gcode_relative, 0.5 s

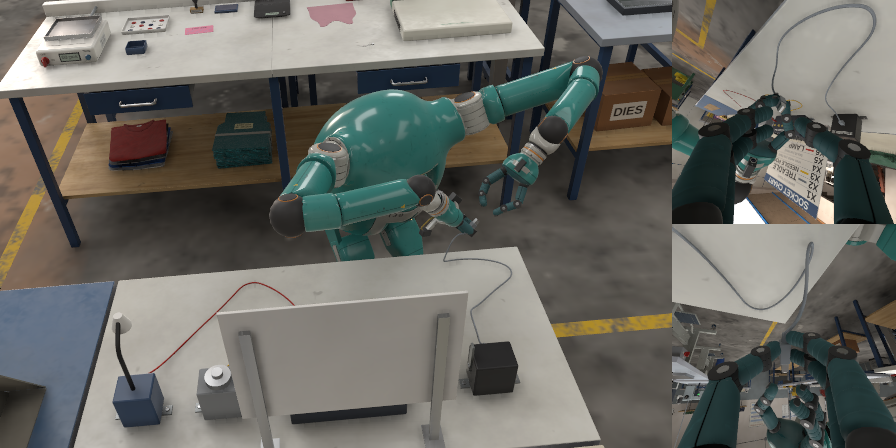R 401 -1 148, 1 65 -76, -100 1 0, 4, tips 0 -11 145, 12 10 146, -12 11 147. L 404 66 194, 4 -75 -66, 91 29 -28, 23, tips 0 21 146, 12 -20 147, -12 -20 147. Base. Camera 1350 -842 1207, -69 34 -64, 48 88 -5

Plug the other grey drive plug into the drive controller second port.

T1 G91 G1 X0.0 Y0.0 Z0.0 A0.0 B0.0 C0.0 S0.0
T2 G91 G1 X3.1 Y-20.8 Z-13.1 A0.1 B2.6 C-3.8 S23.1
